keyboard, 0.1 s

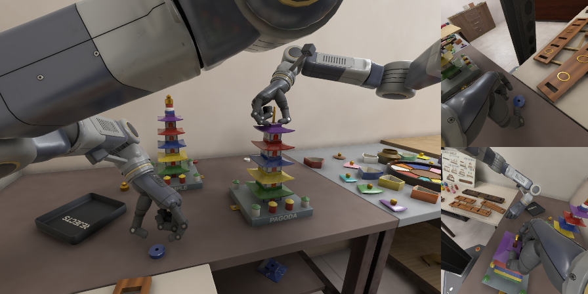R 139 108 537, 14 87 -48, -96 0 -27, 15, tips 17 26 107, 17 66 108, 6 45 63, -10 43 56, -22 42 51. L -125 309 354, -6 94 -34, -99 -1 15, 26, tips 16 -18 106, 16 -76 108, 7 -43 74, -10 -40 66, -21 -39 60. Camera 334, 0 29 96, 100 -1 0

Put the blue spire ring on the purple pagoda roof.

R> x15 L> f7 s1
